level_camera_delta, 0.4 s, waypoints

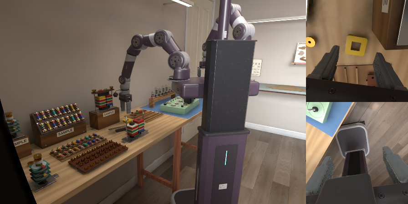R 394 195 1428, 0 100 0, 99 0 15, 94. L -195 410 1306, 0 100 0, -65 -1 76, 64. Base. Camera 498, 0 26 97, 100 0 0

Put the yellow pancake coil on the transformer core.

L500571500 B500500500
